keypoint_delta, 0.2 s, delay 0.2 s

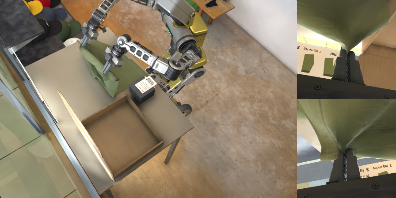R -345 1272 1071, -50 79 -36, 59 0 -81, 4. L -176 1170 800, -50 79 -36, 58 0 -81, 3. Base. Camera 1403, 5 88 47, 100 -5 0

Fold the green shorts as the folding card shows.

R501512507496500504502500496 L504525507497500504502500497 B500500500
